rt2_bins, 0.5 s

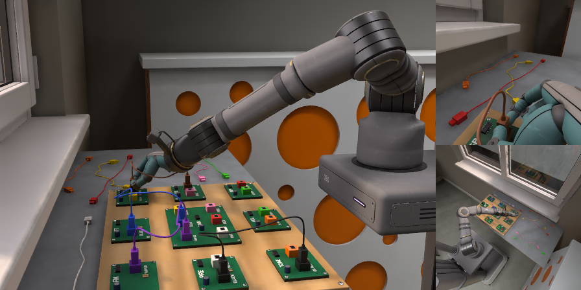R 588 -53 835, 68 -3 -73, 4 -100 8, 3, tips 20 28 89, 16 48 92, 6 38 53. Base. Camera 582 909 1133, -17 -96 -22, -98 18 -1

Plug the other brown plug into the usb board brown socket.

0 126 129 133 128 127 128 230 129 117 132 126 139 134 128 128 128 128 128 128
